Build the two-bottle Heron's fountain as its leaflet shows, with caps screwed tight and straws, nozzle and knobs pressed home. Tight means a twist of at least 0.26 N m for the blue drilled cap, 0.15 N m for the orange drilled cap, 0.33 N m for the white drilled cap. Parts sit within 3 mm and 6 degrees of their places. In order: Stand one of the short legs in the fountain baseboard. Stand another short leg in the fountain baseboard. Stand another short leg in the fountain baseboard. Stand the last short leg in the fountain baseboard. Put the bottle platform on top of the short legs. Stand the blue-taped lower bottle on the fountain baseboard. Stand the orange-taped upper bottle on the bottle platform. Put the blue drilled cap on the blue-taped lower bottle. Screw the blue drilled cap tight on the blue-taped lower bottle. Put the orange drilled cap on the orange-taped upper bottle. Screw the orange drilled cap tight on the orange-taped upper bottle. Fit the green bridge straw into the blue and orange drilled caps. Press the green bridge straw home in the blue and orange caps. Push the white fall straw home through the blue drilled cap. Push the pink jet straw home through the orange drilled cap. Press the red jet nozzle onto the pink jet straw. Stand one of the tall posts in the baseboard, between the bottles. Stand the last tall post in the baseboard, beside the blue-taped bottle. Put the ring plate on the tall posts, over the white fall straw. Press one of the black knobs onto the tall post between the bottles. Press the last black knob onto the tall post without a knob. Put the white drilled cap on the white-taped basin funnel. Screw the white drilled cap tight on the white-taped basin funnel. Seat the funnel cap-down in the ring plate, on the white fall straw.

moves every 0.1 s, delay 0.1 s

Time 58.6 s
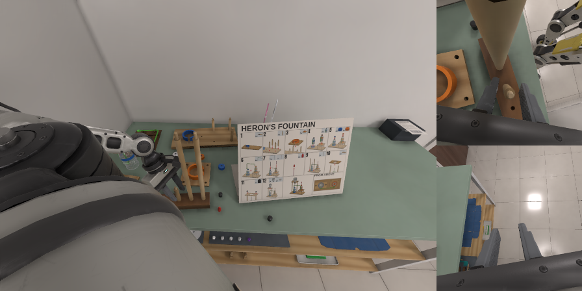C544 R634545203556582510518500402031e586524132 L466625319536591481454500411035e395535299 E545543

L500500500500500500466
hold
hold
L500500500
L500498500
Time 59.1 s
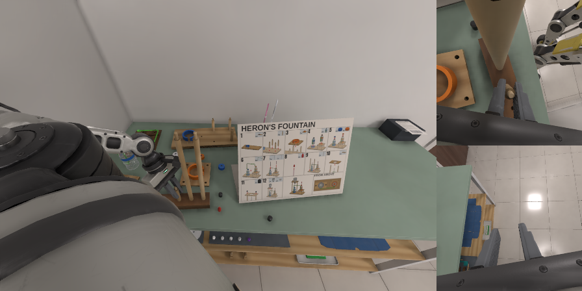C544 R634545203556582510518500402031e586524132 L466625319536591481454500411014e395535299 E545543

L500489501499499501500
L501481505499497501500
L505480520496490501500
L510483536494482502500
L513485546493480502500
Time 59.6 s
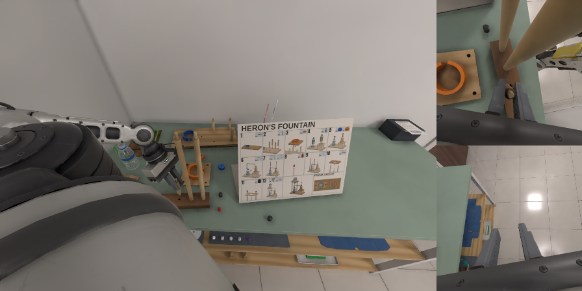C544 R634545203556582510518500402031e586524132 L468617326537591481465495407014e395534299 E545543

L514485550494479503500e514504527
L515485551495479503500e516502528
L516486551497479503500e518499528
L517487550498478504500
L518487550499477504500
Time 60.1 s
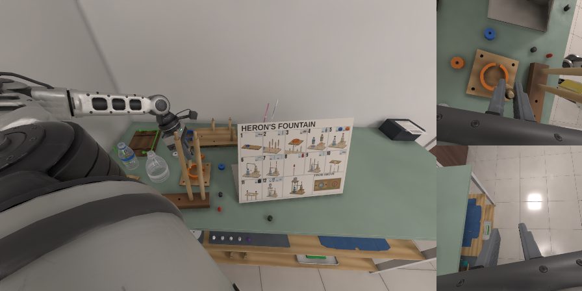C544 R634544203556582510518500402031e586524132 L476609353538591488505485401014e403535313 E545543

L519489550500477504500
L520491551501477504500
L521495551503476504500
L521501550504475503500
L521509550506475503500e535496524
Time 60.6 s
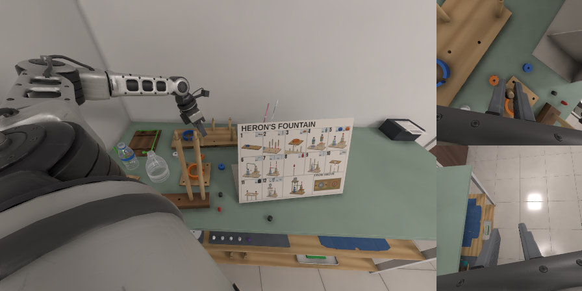C544 R634544203556582510518500402031e586524132 L487604381533594505548487413014e418532329 E545543

Re501501501 L520518548507476502500e538498523
L517526542508481501500e537502519
L512531535509487500500
L507530524508493499500
L503526513506498499500
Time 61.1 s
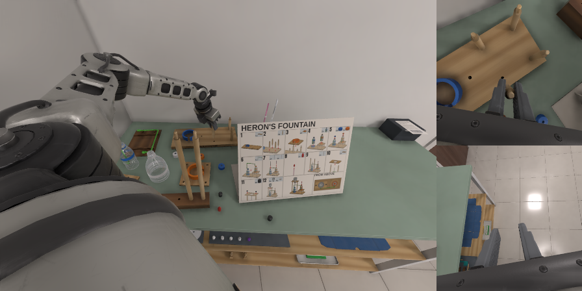C544 R634544203556582510518500402031e587524132 L496616403526593527575498434014e437532340 E545543

L500515505
L499505501
hold
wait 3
L499501500
hold
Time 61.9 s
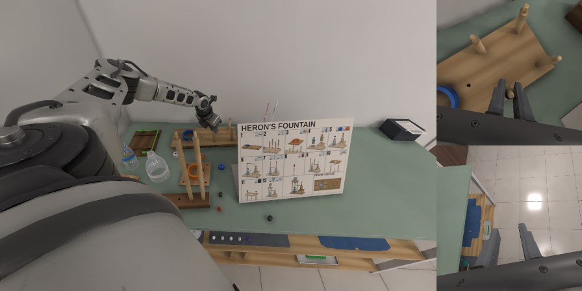C544 R634544203556582510518500402031e587524132 L497621406527591531576500435014e441536341 E545543

hold
hold
L500501500
L500503501
L500505501
L500506500
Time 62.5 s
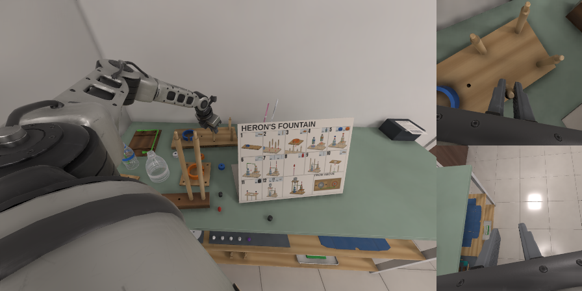C544 R634544203556582510518500402031e587524132 L497623406527591531576500435014e442536341 E545543

L501505500501499500500
L502502500
L501501501500500500500
L498501501
L498502499
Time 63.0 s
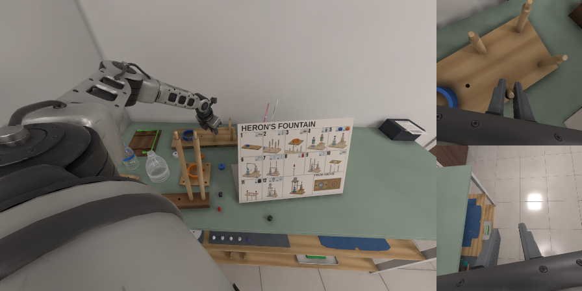C544 R634544203556582510518500402031e587524132 L497624406526591531576500435014e443537342 E545543

L499502498
L501502499
L501503501
hold
hold
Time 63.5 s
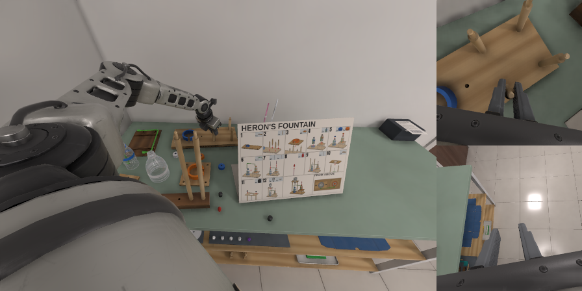C544 R634544203556582510518500402031e587524132 L497625406526591531576500435014e443537341 E545543

hold
L500504500
L500508500
L500507500
hold
hold
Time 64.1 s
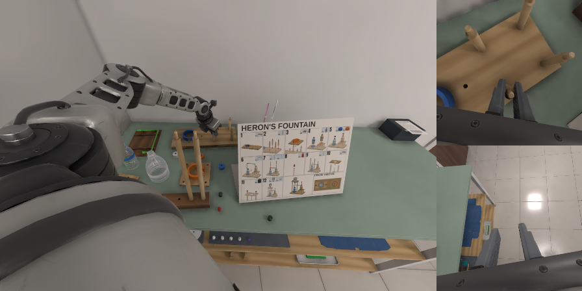C544 R634544203556582510518500402031e587524132 L497627406526591531576500435014e444538342 E545543

hold
L500501500500500500517
hold
hold
hold
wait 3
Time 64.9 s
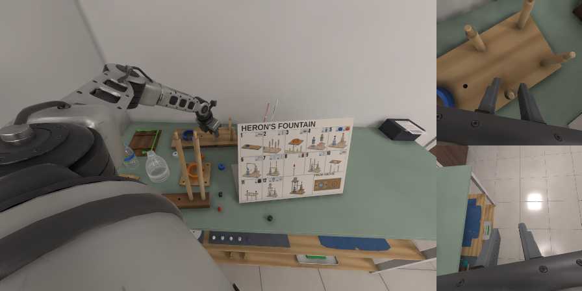C544 R634544203556582510518500402031e587524132 L496627406526591531576500435031e444539342 E545543

hold
L501500500
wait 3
L496487496500500500540
L492474491500501501540
L489467485499506505540
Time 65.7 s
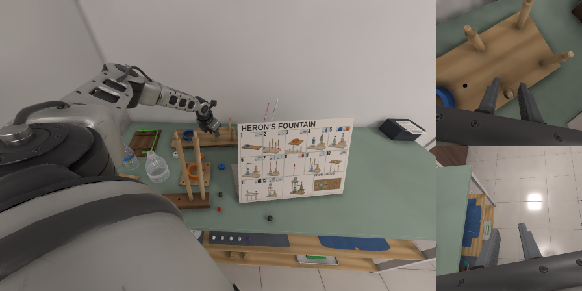C544 R634544203556582510518500402031e586524132 L496625405527591531576500435033e442537341 E545543

L489467479497511509532e479483493
L491472470496517514500e483486494
Re499498500 L492480461495522517500e489489495
L492488457494524519500
L492494455493524520500
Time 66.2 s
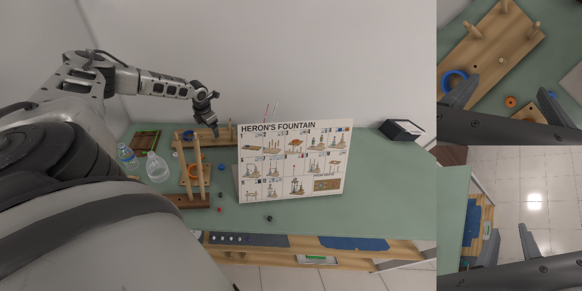C544 R634545203556582510518500402031e586524132 L491610391515596522557510418096e431530337 E545543

L493501454493524520500
L493506454494524519500
L493511456494524519500
L492516458493524519500
L491521463493523519500e520507509
